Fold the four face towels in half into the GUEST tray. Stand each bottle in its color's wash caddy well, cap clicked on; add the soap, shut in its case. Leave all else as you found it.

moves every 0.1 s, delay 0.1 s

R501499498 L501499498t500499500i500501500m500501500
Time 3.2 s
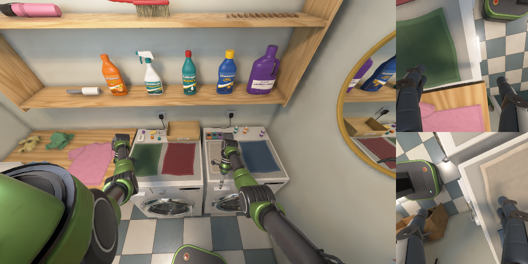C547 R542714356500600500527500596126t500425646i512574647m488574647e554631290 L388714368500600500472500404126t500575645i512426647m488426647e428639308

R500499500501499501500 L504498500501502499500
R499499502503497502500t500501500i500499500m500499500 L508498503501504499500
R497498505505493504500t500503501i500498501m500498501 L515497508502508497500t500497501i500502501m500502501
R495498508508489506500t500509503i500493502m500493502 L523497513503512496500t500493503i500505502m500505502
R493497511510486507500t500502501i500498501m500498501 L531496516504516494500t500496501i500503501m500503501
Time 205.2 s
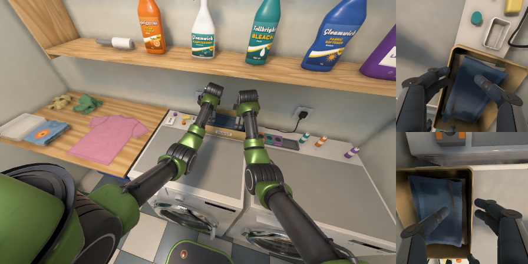C546 R556641407501600502481502402046t500468645i512531647m488531647e554613306 L517641420500600502505498600045t500532645i512470647m488470647e482614327

R500479501503501500500 L500478498503500500500
R501481501503501500500 L500480498503500500500
R501483501503501500500 L500483499
L500489498502500500500
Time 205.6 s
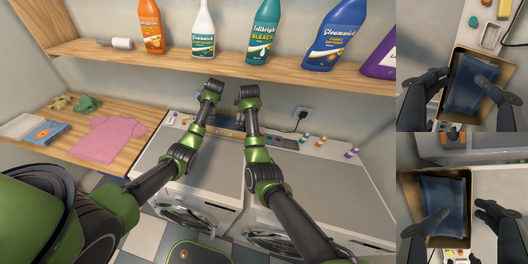C546 R556634408501600505480505402046t500468645i512531647m488531647e554612307 L517634420500600506505494600045t500532645i512470647m488470647e483614327

R500494500
R500498499
hold
hold
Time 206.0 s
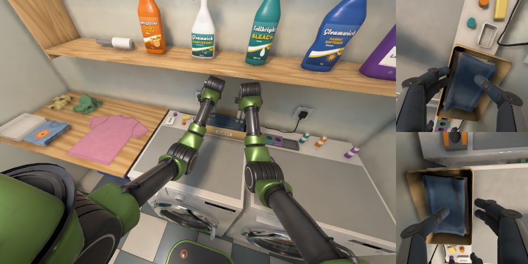C546 R556631408501600507479507402046t500468645i512531647m488531647e554611308 L517631420500600507505493600045t500532645i512470647m488470647e483613327

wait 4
L501499499
hold
Re500502503 Le501501503
R500498499e500504504 Le501504505
Re500507505 Le502506506
Re500507506 L499497499e502507506
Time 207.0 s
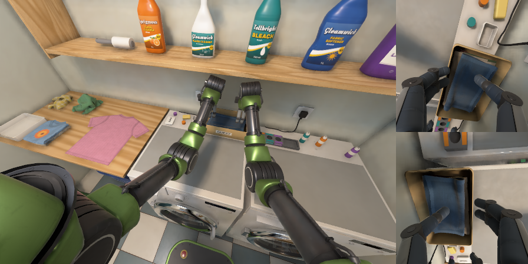C547 R560637405501600507478507403046t500468645i512531647m488531647e557618306 L522637417500600507506493600045t500532645i512470647m488470647e487621326

Re500508507 Le503508507
Re500510507 Le503509508
Re500511508 Le503510508
Re500511508 Le503510508
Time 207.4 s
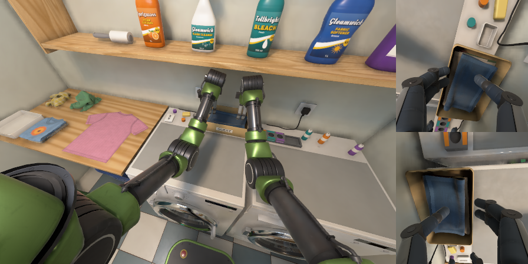C547 R558631405501600507477507403046t500468645i512531647m488531647e554616306 L520631417500600507507493599045t500532645i512470647m488470647e485618327

Re500510508 Le504510508
Re500510508 Le504509508
Re500510508 Le503509508
R500499498e500510507 Le503509508
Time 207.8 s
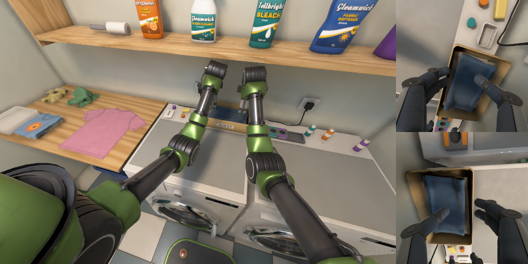C547 R558618406501600507477507403046t500468645i512531647m488531647e554607310 L519618418500600507507493599045t500532645i512470647m488470647e485609330

Re500508507 L500499499e503508507
Re500507506 Le503507506
Re500506506 Le502505506
R500500498e500505505 L500500498e502505505
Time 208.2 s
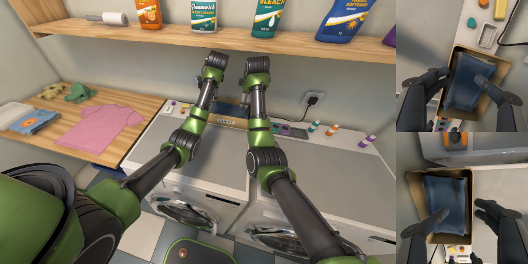C547 R559610406501600507477507403046t500468645i512531647m488531647e555603313 L521610419500600507507493599045t500532645i512470647m488470647e488605334

Re500504504 Le501503504
hold
R500500499
hold
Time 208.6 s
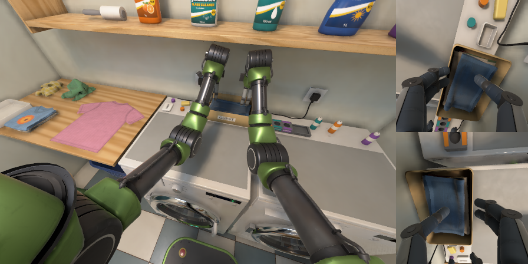C547 R558604402501600507478507403046t500468645i512531647m488531647e555599310 L520604414500600507507493600045t500532645i512470647m488470647e488601330

L500500499
hold
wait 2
B500501500
B500510500
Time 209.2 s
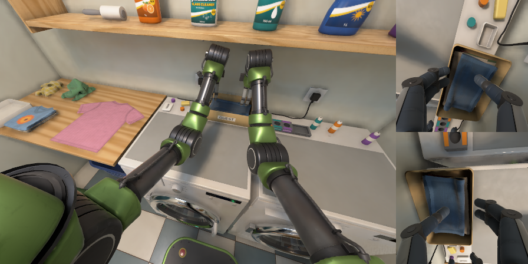C547 R558604402501600507478507403046t500468645i512531647m488531647e555598310 L520604414500600507507493600045t500532645i512470647m488470647e488600330

B501525500
R496499500500500499500 B501541500
R492499501 B501551500
B501554500
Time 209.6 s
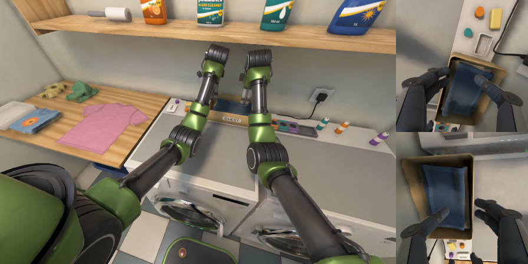C547 R552606406501600507479507402046t500468645i512531647m488531647e551600313 L513606418499600507506493600045t500532645i512470647m488470647e484602333

B502550500
L504498497500500500500 B501540500
B501525499
hold
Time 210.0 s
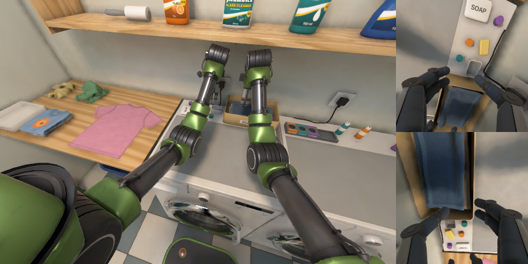C546 R560603407502600506478507403046t500468645i512531647m488531647e559597314 L522603419501600507506493600045t500532645i512470647m488470647e493599333

hold
L503499498
hold
hold
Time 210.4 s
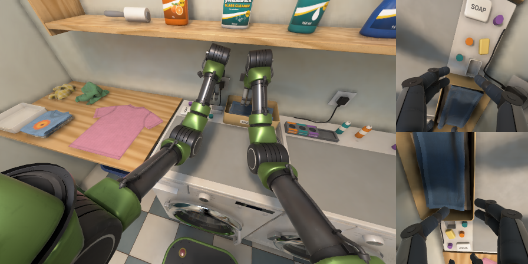C546 R561603406501600507478507403046t500468645i512531647m488531647e557597314 L523602418500600507506493600045t500532645i512470647m488470647e490599334

hold
hold
hold
hold
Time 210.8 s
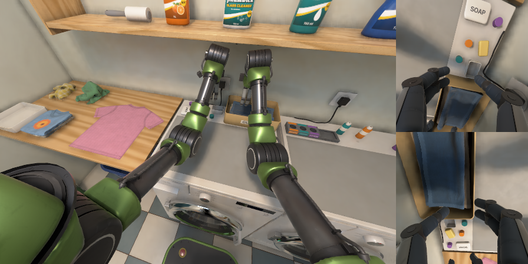C547 R559604407502600507479507403046t500468645i512531647m488531647e556598314 L520604418500600507506493600045t500532645i512470647m488470647e489600334

hold
hold
hold
L496500502
L492500505t500499500m500501500
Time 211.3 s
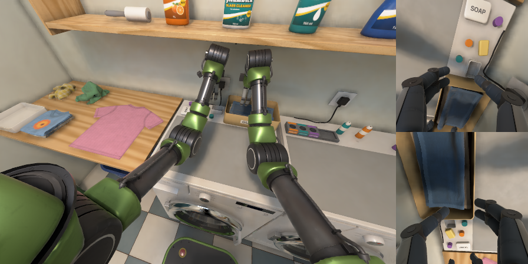C546 R561603406502600507478507403046t500468645i512531647m488531647e557597314 L522603418500600507506493600045t500532645i512470647m488470647e491599334

L487501509500499500500t500496499i500503499m500503499
L482503513500498500500t500498500i500502500m500502500
L477505517501498500500t500495499i500504499m500504499
L474506521501497500500t500499500i500502500m500501500
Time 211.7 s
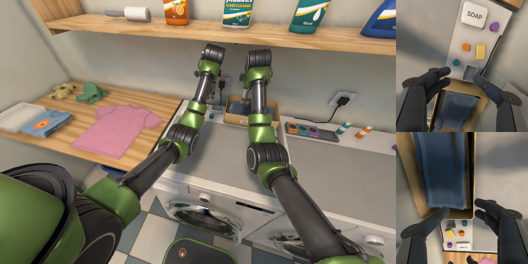C546 R561603406501600507478507403046t500468645i512531647m488531647e557597314 L518604422500600507505493600041t500529645i512471646m488472646e489598335

L473508522t500495500i500503500m500503500
L473508522501497500500t500500501i500501501m500501501
L474510521501497500500t500496500i500503500m500503500
L476511521501497500500t500500501i500501500m500501500
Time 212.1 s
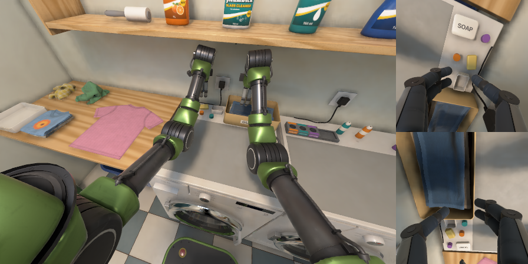C546 R561603406501600507478507403046t500468645i512531647m488531647e557597314 L509607430500600507502493600035t500526645i512474646m488474647e484597338

L478512520501497500500i500501500
L480512519t500499500
L482512517501498500500t500500499i500501500m500501500
L483513516
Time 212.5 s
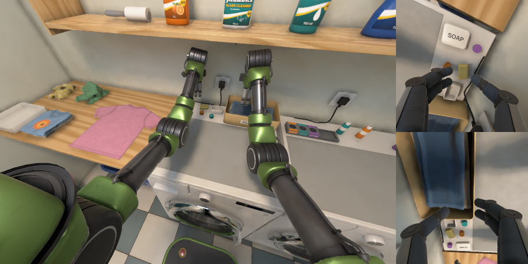C546 R561603406502600507478507403046t500468645i512531647m488531647e557597314 L501611437500600508499492600033t500525646i512475646m488475646e479595340

L485515516
L486516515500501500500i500499500m500499500
L487517515t500496500i500502500m500502500
L488518514499501500500t500499500i500501500m500501500
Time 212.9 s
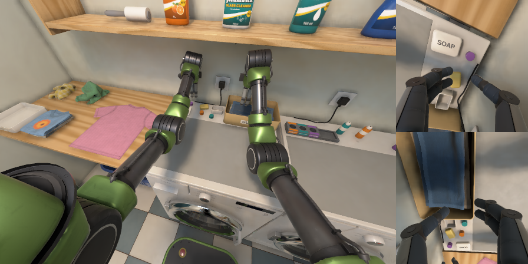C546 R561603406502600507478507403046t500468645i512531647m488531647e557597314 L496617443500600508498492600033t500526645i512475646m488475646e476592342

L489520513499501500500t500496499i500504499m500504499
L490521512t500501500i500501500m500500501
L493519510500501500500t500501501
L495517508500501500500t500502501i500499501m500499501
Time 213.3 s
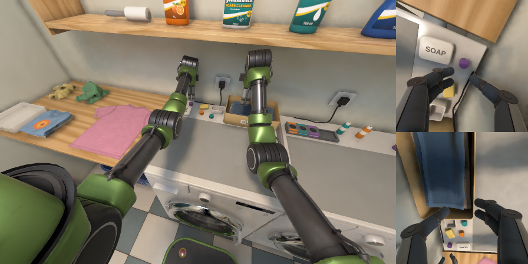C546 R561603406502600507478507403046t500468645i512531647m488531647e557597314 L492625449500600506500494600029t500523645i512477646m488477647e473587344

L496512505
L497509502500501500500
L498505500
hold
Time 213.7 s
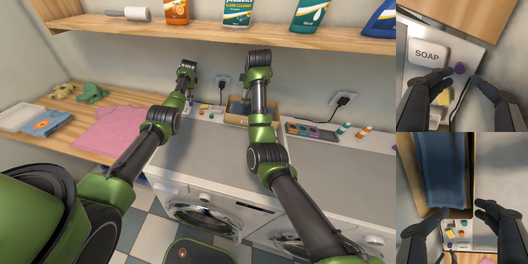C546 R561603406502600507478507403046t500468645i512531647m488531647e557597314 L491629451500600506501494600031t500524645i512476647m488476647e472584345

hold
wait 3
L501498497
L501498496
hold
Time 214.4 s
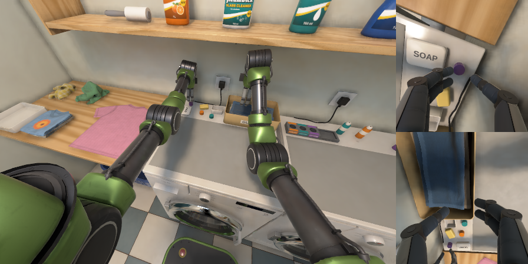C546 R561603406502600507478507403046t500468645i512531647m488531647e558597314 L491629451500600506501494600031t500524645i512476647m488476647e472583345

hold
hold
L499501497
L499503497
L499507497
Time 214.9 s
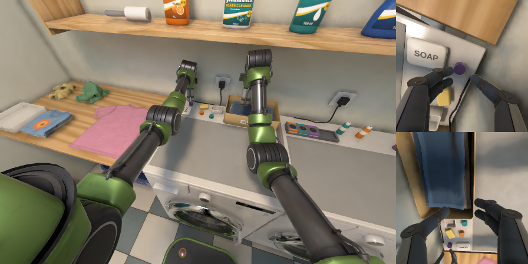C546 R561603406502600507478507403046t500468645i512531647m488531647e558597314 L491629451500600506501494600031t500524645i512476647m488476647e472584345

L499509497
L499510497
L499510497
L500510497
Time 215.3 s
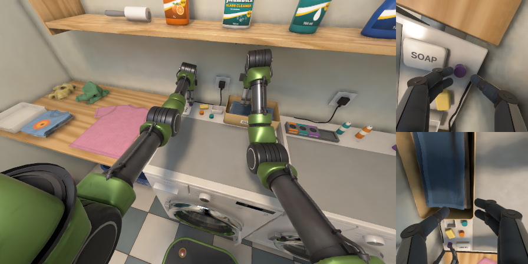C546 R561603406502600507478507403046t500468645i512531647m488531647e558597314 L490633451500600506501494600031t500524645i512476647m488476647e472586345

L500510497
L500510497
L500509497
L500507497
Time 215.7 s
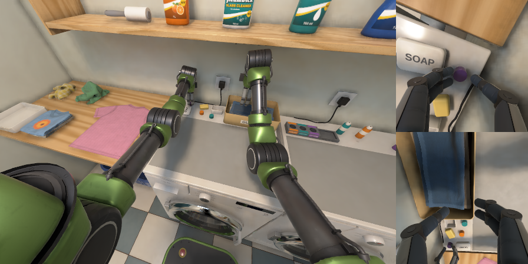C546 R561603406502600507478507403046t500468645i512531647m488531647e558597314 L490636451500600506501494600031t500524645i512476647m488476647e472586345

L500505497
hold
hold
hold
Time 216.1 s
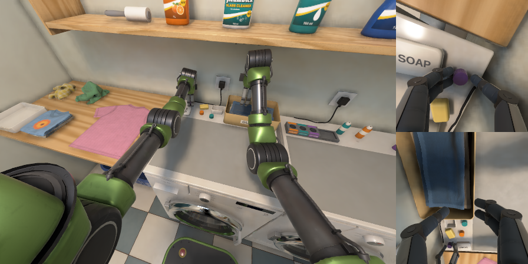C546 R561603406502600507478507403046t500468645i512531647m488531647e558597314 L490639451500600506501494600031t500524645i512477647m488477647e472587345

Lt500496500i500505500m500505500
Lt500495500m500506500
Li500506500
Lt500495500i500506500m500506500
Lt500495500i500506500m500506500
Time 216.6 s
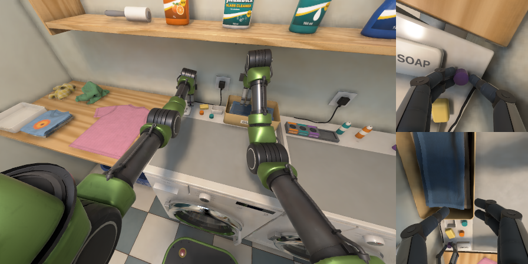C546 R561603406502600507478507403046t500468645i512531647m488531647e558597314 L490639451500600506501494600022t500520645i512481647m488481647e472587345

Lt500499500i500501500m500502500
Lt500492497i500507497m500506497
Lt500484493i500512495m500512495
Lt500478490i500517493m500517493
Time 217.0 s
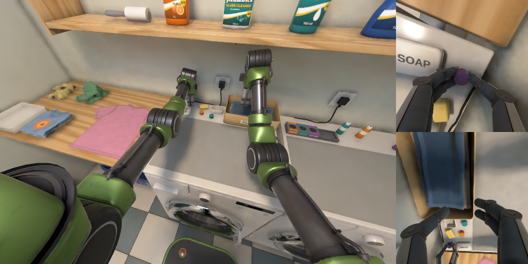C546 R561603406502600507478507403046t500468645i512531647m488531647e558597314 L490639451500600506501494600020t500520646i512483647m488483647e472587345

hold
Li500518493
Lt500481492
hold
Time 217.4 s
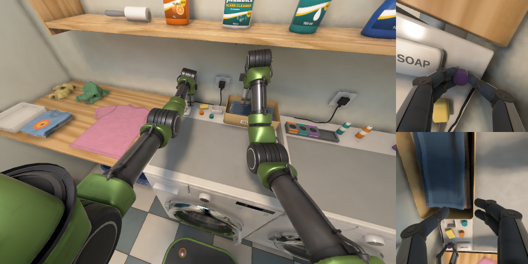C546 R561603406502600507478507403046t500468645i512531647m488531647e558597314 L490639451500600506501494600016t500517644i512483647m488484647e472587345

hold
L500497497
L500494497
L500490497
L500486496
L500483495
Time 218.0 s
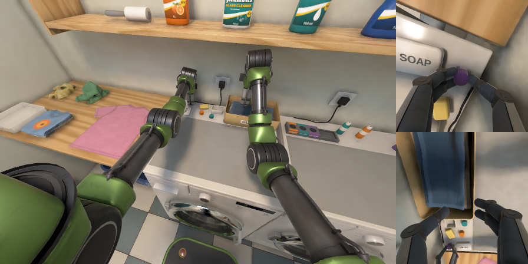C546 R561603406502600507478507403046t500468645i512531647m488531647e558597314 L490637451500600506501494600016t500517644i512483647m488484647e472587345

L501482494
L501481493
L502480493
L503481491500501500500
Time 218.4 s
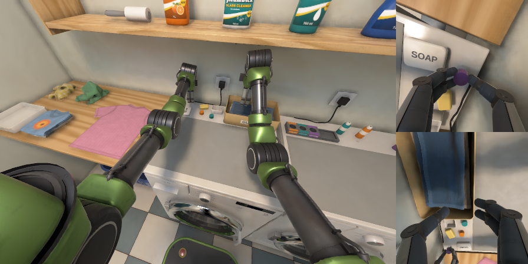C546 R561603406502600507478507403046t500468645i512531647m488531647e558597314 L491630450500600506501494600016t500517644i512483647m488484647e472588344

L505481489
L507482487
L509481485500501500500
L512481483500502500500
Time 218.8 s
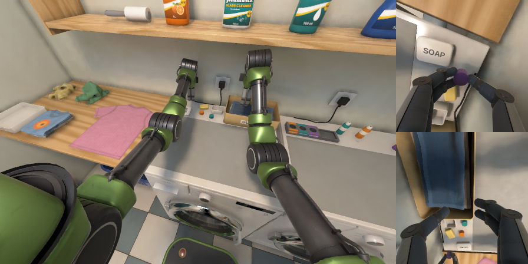C546 R561603406502600507478507403046t500468645i512531647m488531647e558597314 L492625447500600506502494600016t500517644i512483647m488484647e473591343

L514482481
L516482479
L517483477500501500500
L519483474
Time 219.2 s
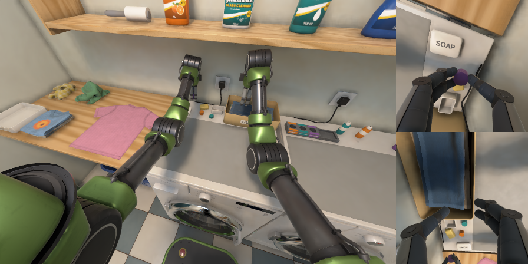C546 R561603406502600507478507403046t500468645i512531647m488531647e558597314 L498618440500600507503493600016t500517644i512483647m488484647e476596341

L521483473499502500500
L520485474
L518487477
L514490482500501500500
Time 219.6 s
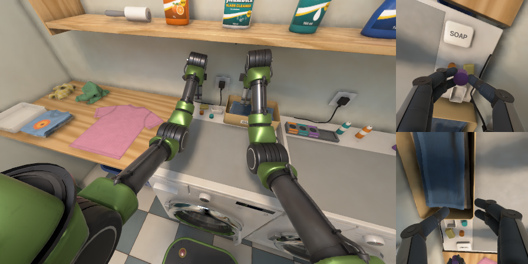C546 R561603406502600507478507403046t500468645i512531647m488531647e557597314 L504614432500600506505494600016t500517644i512483647m488484647e479599339

L510492486
L506495491
L503497495
hold
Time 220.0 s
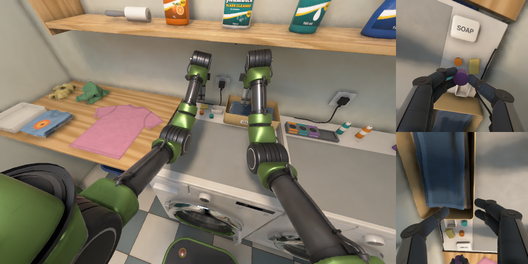C546 R561603406502600507478507403046t500468645i512531647m488531647e557597314 L507611428500600506506494600016t500517644i512483647m488484647e481601337

hold
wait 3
L500499500
Lt500482493i500519492m500517493
L500499500
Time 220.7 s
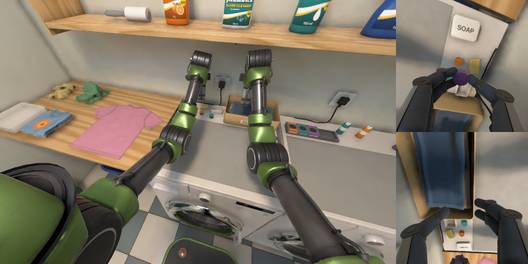C546 R561603406502600507478507403046t500468645i512531647m488531647e557597314 L508611428500600506506494600016t500517644i512483647m488484647e482601337

hold
hold
B500497500
B500489500
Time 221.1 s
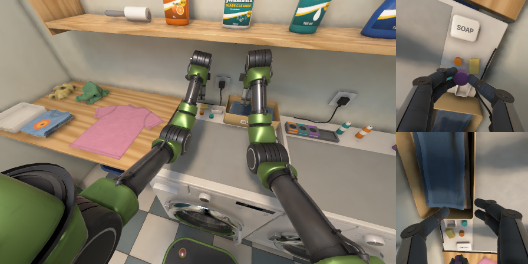C546 R561603406502600507478507403046t500468645i512531647m488531647e557597314 L508611428500600506506494600016t500518645i512483647m488485646e482601337

B500478500
B500466500
B500455499
B500446499
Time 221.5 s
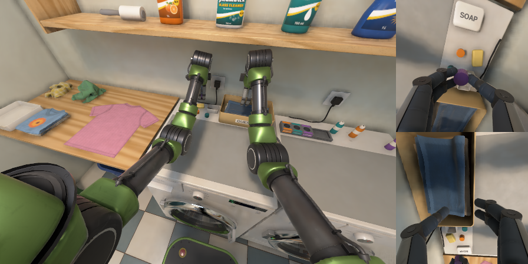C547 R564607401502600506478507403046t500468645i512531647m488531647e559602309 L510616423501600506506494600016t500518645i512483647m488485646e483606332

B500440499
B499436500
B499434500
B500434499
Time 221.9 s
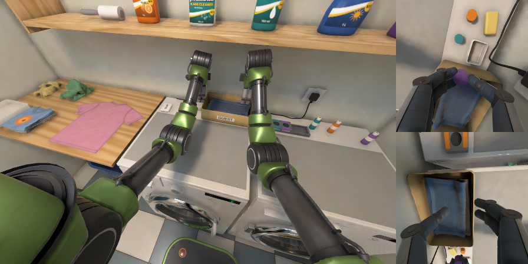C547 R562604401502600506478507403046t500468645i512531647m488531647e555598310 L508613423500600506506494600016t500518645i512483647m488485646e479602333

B500436499
B500441499
B500448499
B500456499
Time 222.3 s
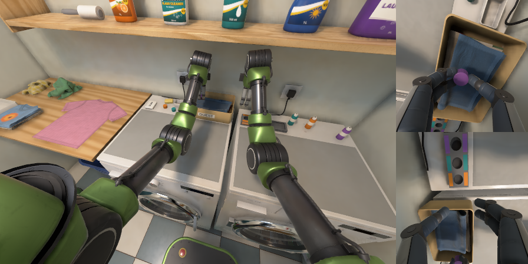C546 R562602407501600507478507403046t500468645i512531647m488531647e555596315 L509610429500600506506494600016t500518645i512483647m488485646e480600338

B500466500
B500478500
B500490500
hold
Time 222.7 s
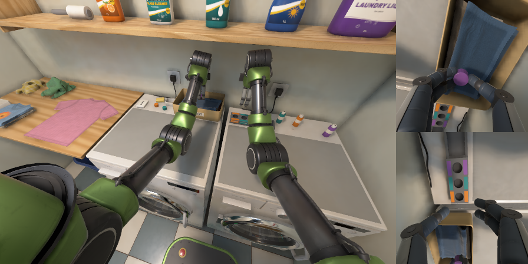C547 R555607406501600507479507403046t500468645i512531647m488531647e551601314 L502615428500600506505494600016t500518645i512483647m488485646e475605337

hold
hold
hold
hold
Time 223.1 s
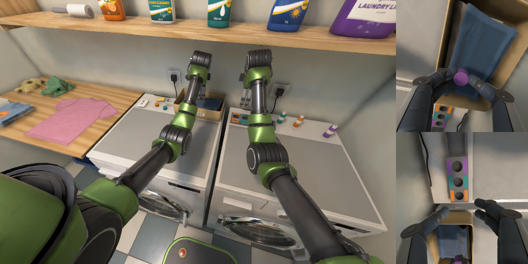C546 R559603406502600507478507403046t500468645i512531647m488531647e556597314 L506612428501600506506494600016t500518645i512483647m488485646e480601337

R505499498500501500500
R508499497
R514499496500503500500
R519500495500503500500
